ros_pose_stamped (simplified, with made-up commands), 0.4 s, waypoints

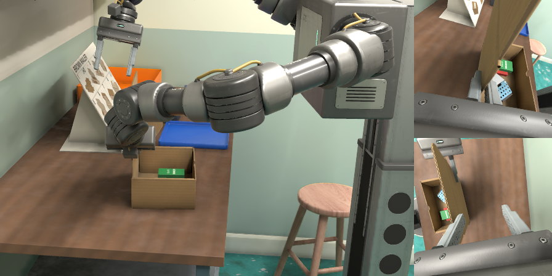R 630 -27 312, 18 33 -93, 98 -5 18, 72. L 572 107 142, -5 -82 -57, -100 5 2, 8. Base. Camera 521 1539 653, -8 -94 -32, -100 8 4
right_pose: {position: {x: 0.6298, y: -0.0271, z: 0.3123}, orientation: {x: -0.700, y: -0.688, z: -0.184, w: 0.055}}
right_gripper: {position: 0.0719}
left_pose: {position: {x: 0.5716, y: 0.1073, z: 0.1420}, orientation: {x: 0.615, y: -0.638, z: 0.314, w: 0.340}}
left_gripper: {position: 0.0082}
base: {forward: 0.0000, left: 0.0000, turn_left: 0.000}

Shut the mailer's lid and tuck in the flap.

right_pose: {position: {x: 0.5832, y: 0.0089, z: 0.2984}, orientation: {x: -0.701, y: -0.689, z: -0.179, w: 0.043}}
left_pose: {position: {x: 0.5717, y: 0.1075, z: 0.1417}, orientation: {x: 0.617, y: -0.639, z: 0.310, w: 0.338}}
